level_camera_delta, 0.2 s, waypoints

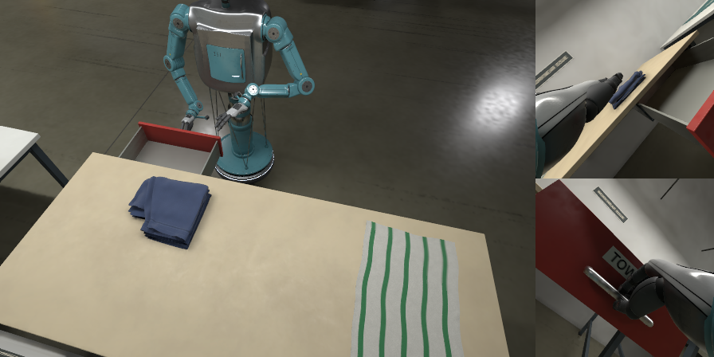R -475 1254 1255, -20 62 -76, -15 -78 -60, 2, tips 16 33 124, 22 49 124, 4 50 124. L -190 1062 1118, -27 87 -40, 48 49 73, 30, tips 55 -104 74, 27 -144 97, 4 -153 102. Base. Camera 1951, 0 80 60, 100 -1 0

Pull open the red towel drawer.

R505495515499500500498t504530487i497484492m501492496 L501500500500500500501t500500500i500500500 B500500500
